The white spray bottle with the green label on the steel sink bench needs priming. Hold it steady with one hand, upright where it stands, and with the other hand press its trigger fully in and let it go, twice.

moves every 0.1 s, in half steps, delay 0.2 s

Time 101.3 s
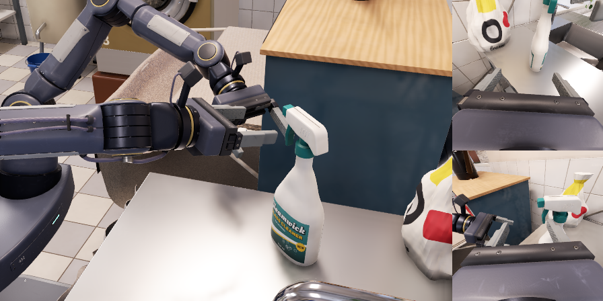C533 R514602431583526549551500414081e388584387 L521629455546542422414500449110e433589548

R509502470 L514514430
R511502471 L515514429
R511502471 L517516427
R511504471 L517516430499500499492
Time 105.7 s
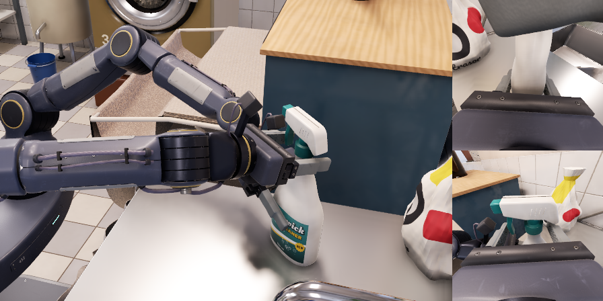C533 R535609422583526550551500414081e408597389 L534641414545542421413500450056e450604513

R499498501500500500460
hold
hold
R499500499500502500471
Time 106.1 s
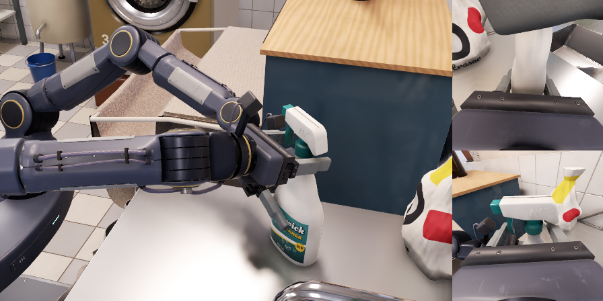C533 R535609422583526550551500414080e408597389 L534641414545542421413500450056e450604513

L497498503500498500500
R496498504501500501500
hold
hold
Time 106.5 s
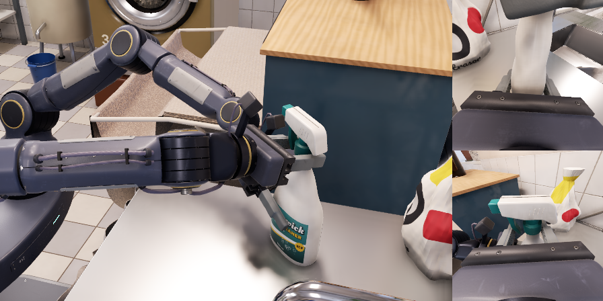C533 R535609422583526549551499414052e408597389 L534641414545542421413500450056e450604514

hold
hold
R497498503501500501528
hold
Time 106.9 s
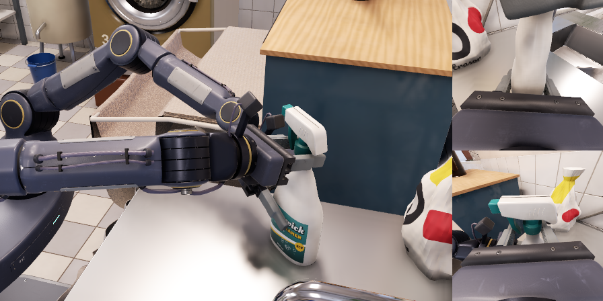C533 R535609422583526549551499414052e408597389 L534641414546542421414500450056e450604513

hold
hold
hold
R497498500
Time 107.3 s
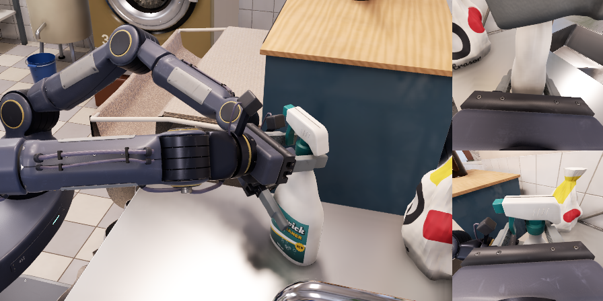C533 R535609422583526550551500414073e408597389 L534641414546542422414500449056e450603513

hold
hold
R499498501500500500460
R499498501500500500460
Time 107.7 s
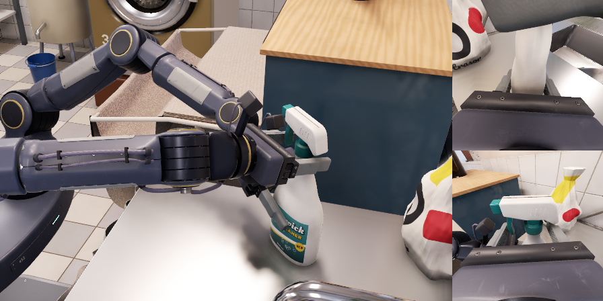C533 R535609422583526549551500414080e408597389 L534641414546541421414500449056e450604514

R499500501500500500460
hold
R499498499500500500470
hold
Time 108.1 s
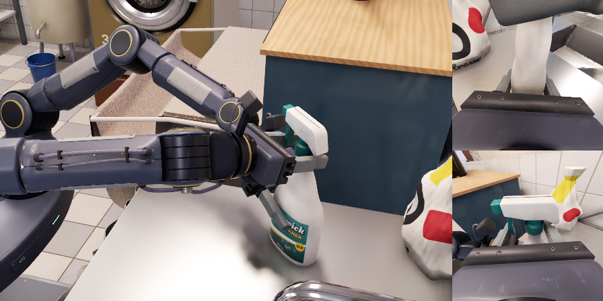C533 R535609423583526550551500414061e408597389 L534641414546542422414500449056e450604513

hold
hold
hold
hold
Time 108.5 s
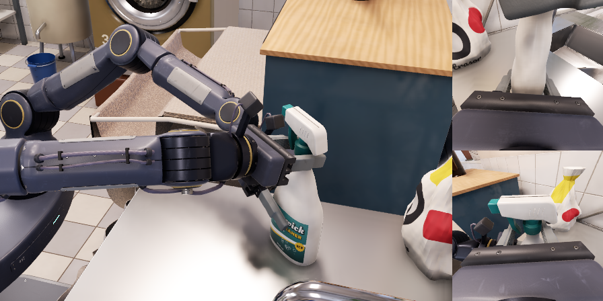C533 R535610422583527549551500414052e408597389 L534641414546542422414500449056e450603513

hold
R494496503503500500528
hold
hold
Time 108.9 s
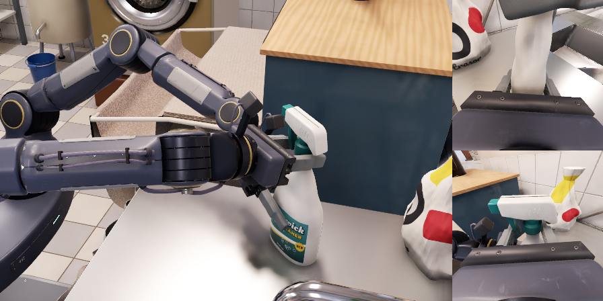C533 R535610422583527549551499414052e408597389 L534641414546542422414500449056e450603514

R496496504501500501500
hold
hold
hold
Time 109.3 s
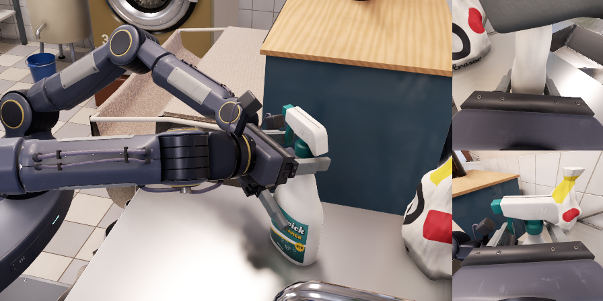C533 R535609422583526549551500414080e407597389 L534641414546541422414500449056e450603513

hold
R496498499 L499498501503500500540
R490496496 L499498501503500500540
R483494492 L499500501500500500540
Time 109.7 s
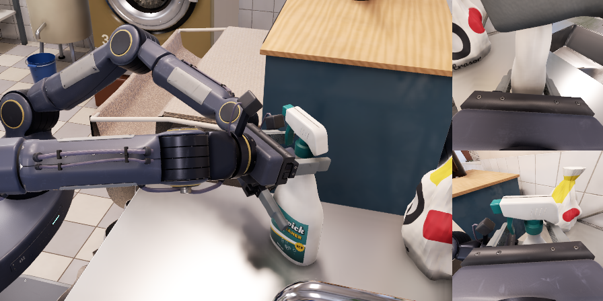C533 R535609422583526549551500414080e408597389 L534641414546542422414500449056e450604514

R474490486 L499500501500500500540
R467488482 L499498501501500501540
R461486480 L496498499500500500533
R460486481 L496496504
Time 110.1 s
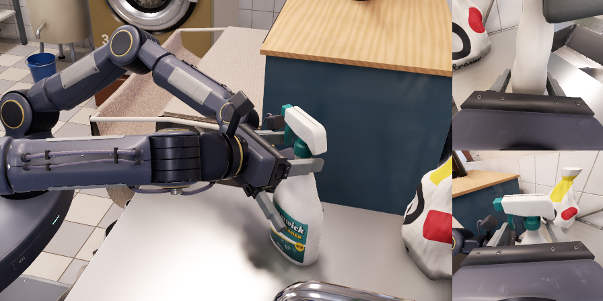C533 R531608420583526549551500414080e404595387 L534641414546542422414500450078e450604513

R460486478 L493494513
R460486478 L486486523
R458486480 L478482532
R460486478 L474476542
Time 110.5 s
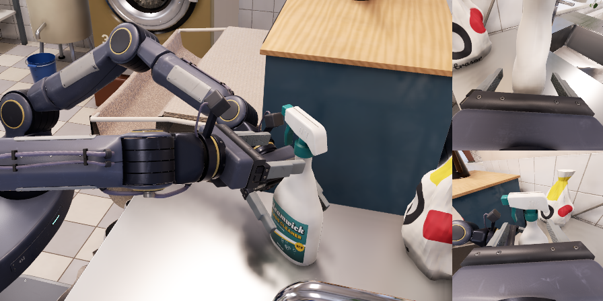C533 R523605415583526549551500414080e396591383 L533640416546542422414500449104e450603514

R460486478 L470472549
R461486480 L469470553
R464486482 L467470555
R471490487 L469472553
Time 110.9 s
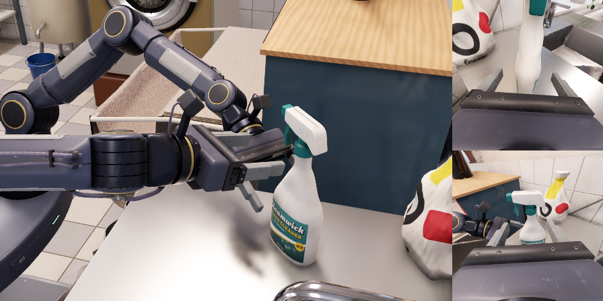C533 R515603410583526549551500414080e388588380 L528636423546542422414500449104e446597523

R480494489 L470474549
R489496495 L476478540
L482482530
L488490519
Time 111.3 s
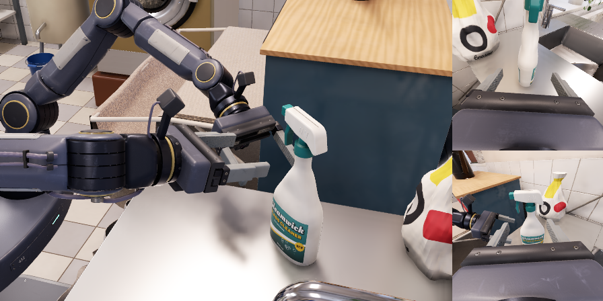C533 R509601407583526549551500414080e382586379 L521630435546542422414500449104e439590534

hold
hold
hold
hold
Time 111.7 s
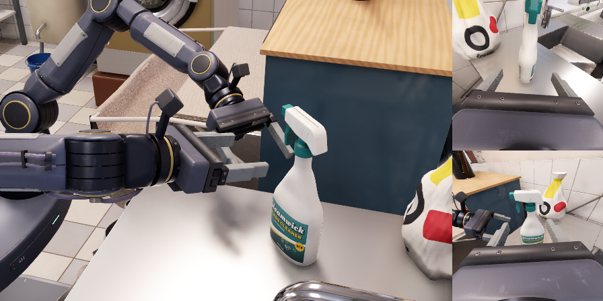C533 R509601407583526549551500414080e382586379 L519628439546542422414500449104e436588538

hold
hold
hold
hold
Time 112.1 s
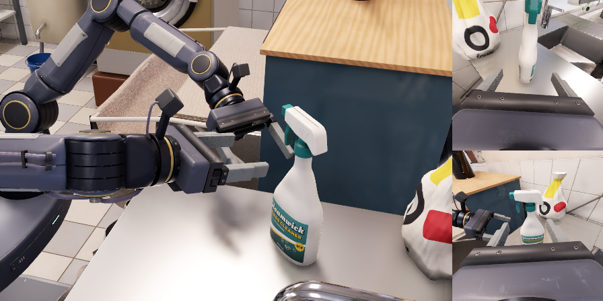C533 R509601407583526549551500414080e382586379 L519628439546542422414500449104e437588538

hold
hold
hold
hold
